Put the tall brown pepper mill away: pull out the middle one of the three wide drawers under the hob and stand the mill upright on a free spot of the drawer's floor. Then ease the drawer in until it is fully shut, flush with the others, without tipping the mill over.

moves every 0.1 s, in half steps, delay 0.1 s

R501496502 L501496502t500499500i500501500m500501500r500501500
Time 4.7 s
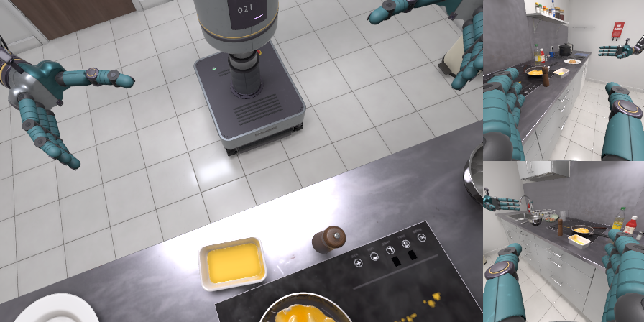C568 R397637336587506451451497413202t500381732i537616735m500616735r463616735e348533424 L588630371428507431431498572202t500620732i537383734m500383734r463383734e621533491

R505500503500500498500t500506500i500494500m500494500r500494500 L498496500t500494500i500506500m500506500r500506500
R510508502503502497500t500511500i500489500m500489500r500489500 L495496495504502499500t500488500i500512500m500512500r500512500
R522524503508504494500t500511500i500489500m500489500r500489500 L488496483511504497500t500489500i500512500m500512500r500512500
R534538504511508490500t500509499i500489499m500489499r500489499 L479492470517506496500t500491500i500511500m500511500r500511500
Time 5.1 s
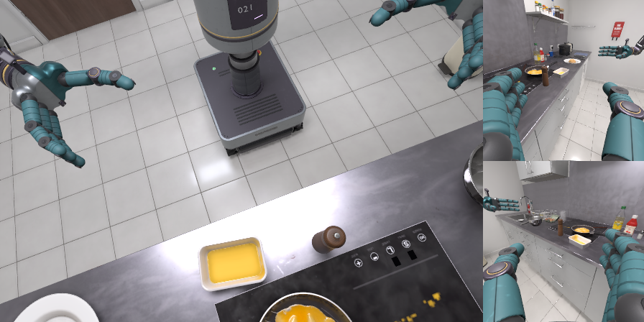C568 R399639337587506451450501413186t500391732i537606735m500606735r463606735e348534423 L587630369427510432432496573185t500609732i537395735m500395735r463395735e620532489

R548554508514510485500t500507499i500489499m500489499r500489499 L469492459522506493500t500493500i500511500m500511500r500511500
R555566510519512482500t500506500i500489500m500489500r500489500 L464492454527506490500t500494500i500511500m500511500r500511500
R560572509521512481500t500507500i500488500m500488500r500488500 L463490450528504488500t500494500i500511500m500511500r500511500
R560572509521512481500t500508500i500487500m500487500r500487500 L463488450528502488500t500493500i500511500m500511500r500511500
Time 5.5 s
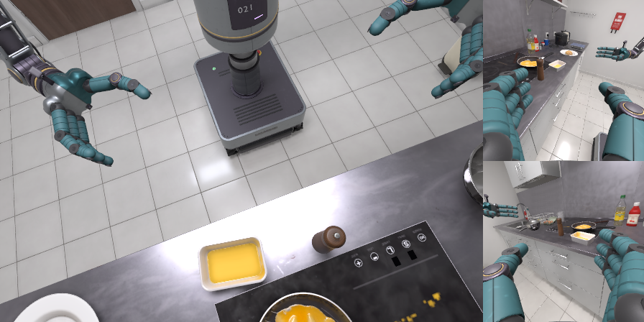C568 R407650337584502446446515417167t500398732i537593734m500593734r463593734e346541420 L581630361425522438435487574166t500602733i537407735m500407735r463407735e615528484

R562570509521512483500t500508500i500488500m500488500r500488500 L461490449528500488500t500492500i500511500m500511500r500511500
R562570509521514483500t500509499i500488500m500488500r500488500 L463490450526498486500t500491499i500511500m500511500r500511500
R562570509521514483500t500509499i500487500m500487500r500487500 L461490449524496487500t500491499i500512500m500512500r500512500
R561572511521512483500t500510500i500488500m500488500r500488500 L461490451524494487500t500490499i500512500m500512500r500512500
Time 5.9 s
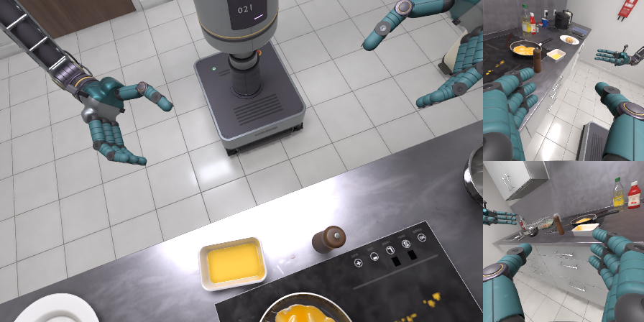C568 R419664338579499438442534426141t500408732i537578734m500578734r463578734e344554414 L573629351427539445434477571143t500592732i537421735m500421735r463421735e606520477

R562570509521512483500t500511500i500488500m500488500r500488500 L461490451522492487500t500490500i500512500m500512500r500512500
R564570510523512483500t500512500i500488500m500488500r500488500 L461490451520492486500t500489500i500512500m500512500r500512500
R562570509523512483500t500512500i500488500m500488500r500488500 L461492451520490486500t500489500i500512500m500512500r500512500
R562570509522512485500t500512500i500488500m500488500r500488500 L461492449520488486500t500488500i500512500m500512500r500512500
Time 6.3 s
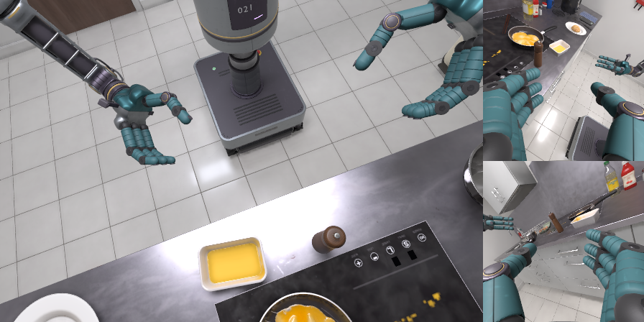C568 R431679339573497432443552437113t500421732i537562734m500562734r463562734e343571409 L565629340432553449429471564116t500581732i537436735m500436735r463436735e596515470

R562568507520512484500t500511500i500488500m500488500r500488500 L461492451518486486500t500489500i500505500m500505500r500505500
R564568510523512483500t500512500i500488500m500488500r500488500 L461492451516486485500t500489500i500505500m500505500r500505500
R562570509523512483500t500512500i500488500m500488500r500488500 L461492451514486485500t500488500i500504500m500504500r500504500
R562570509523512483500t500512500i500488500m500488500r500488500 L459492451512484484500t500488500
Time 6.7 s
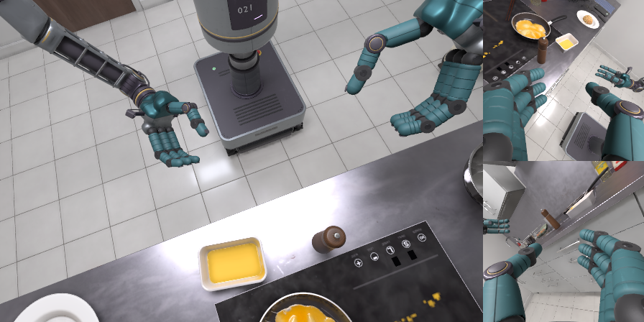C568 R443694340567498426446567450085t500434732i537548735m500548734r463548734e345589405 L558629330441565451421469554095t500568732i537445735m500445735r463445735e585510463

R562570507523512483500t500512500i500488500m500488500r500488500 L461496451512482486500t500499500i500501500m500501500r500501500
R562568507523512483500t500512500i500488500m500488500r500488500 L461498449510482486500t500493499i500505499m500505499r500505499
R563568503523514483500t500512500i500489500m500489500r500489500 L463500450510482486500t500497500i500501500m500501500r500501500
R564568501523514483500t500512500i500495500m500495500r500495500 L461502449508480485500t500495500
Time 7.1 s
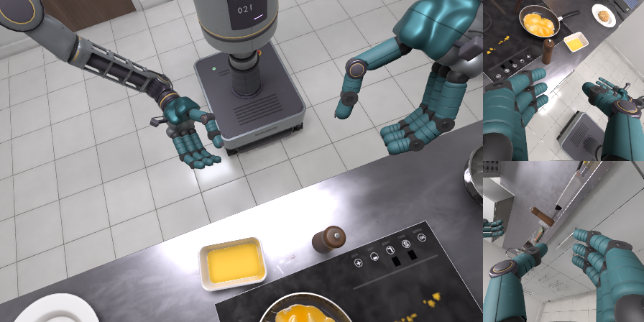C568 R455709340560501420452580464056t500448732i537533735m500533735r463533735e348608403 L550629319453574452414472542082t500560732i537449734m500449734r463449734e573507457

R565568498523512483500t500512500i500497500m500497500r500497500 L463502450506480485500t500495500i500501500m500501500r500501500
R564566493523512483500t500512500 L461504451504480484500t500498500i500499500m500499500r500499500
R563564487523512483500t500512500 L463508451501480486500
R564562483523512483500t500503499i500497500m500497500r500497500 L463510450500478485500
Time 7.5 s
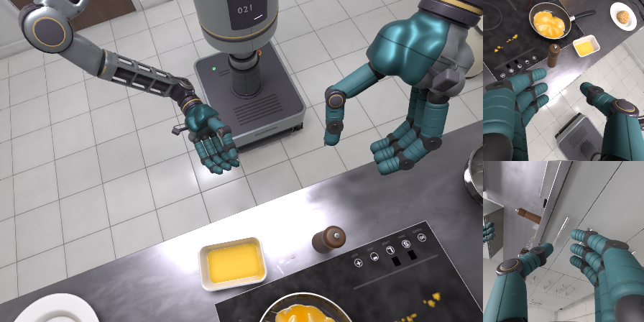C568 R468723339554505416462590481038t500462732i537529734m500529734r463529734e355627402 L543630308466580450407478529078t500555732i537449735m500449735r463449735e559505449

R564560477522512485500t500510496i500493498m500493498r500493498 L467514451500478485500i500499500m500499500r500499500
R561558470523512483500t500504500i500499500m500499500r500499500 L467516451500478485500
R561554462523512483500t500508498i500498499m500498499r500498499 L471520451498478485500
R559550453523512483500t500498502i500504501m500504501r500504501 L473524452496478484500
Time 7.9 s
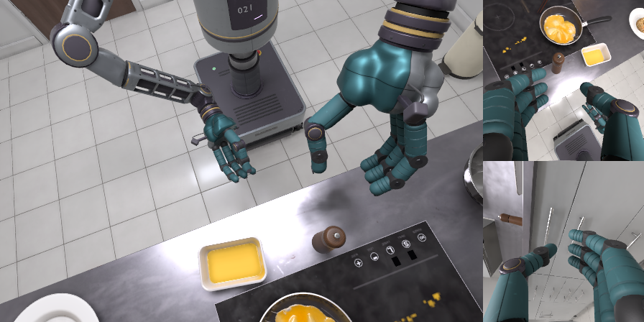C568 R480736333548509413474596496026t500470730i537525734m500525734r463525734e365642402 L537634297480583447402486514079t500555732i537448735m500448735r463448735e542507442

R554542448522512485500t500499502i500503501m500503501r500503501 L476528455494480484500
R547532446522512485500t500498502 L481530460493482486500
R538522448519510488500 L487530468495484486500
R528514453516508492500 L496526476495486488500
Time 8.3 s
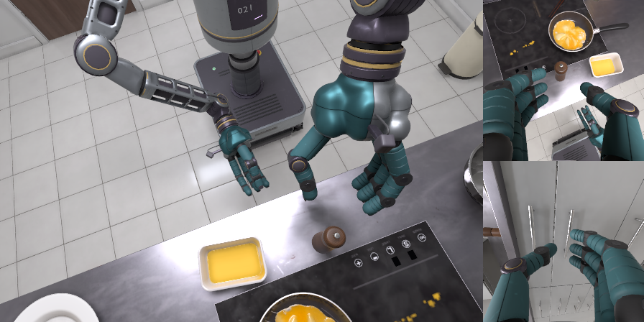C568 R491746323542516411487598511030t500470732i537527735m500527735r463527735e375652401 L533639288495582443400495502079t500555732i537448735m500448735r463448735e524512435

R517504465512504495500 L498520485494490490500
R510500478509502496500 L501514494495494495500
R505496489 L502506500497496497500
R501496494
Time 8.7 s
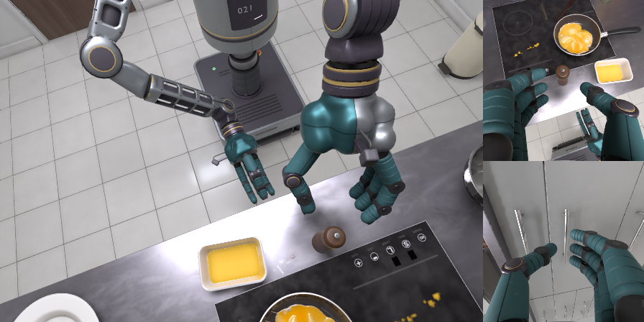C568 R494748316540520411492598519030t500470732i537528735m500528735r463528735e379653399 L532643284502581441400500496079t500555732i537448735m500448735r463448735e514516431

R500496500500500500500
hold
hold
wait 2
R501494502 L501494504
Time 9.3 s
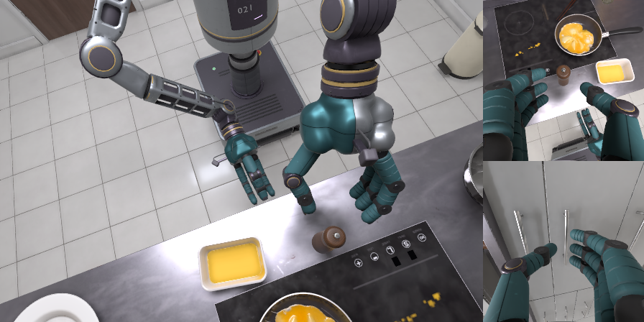C568 R494748316540521411492598519030t500470732i537528735m500528735r463528735e379652399 L533644284503581441400500495079t500555732i537448735m500448735r463448735e513516431

R503492503 L502494507
hold
R501494502
hold
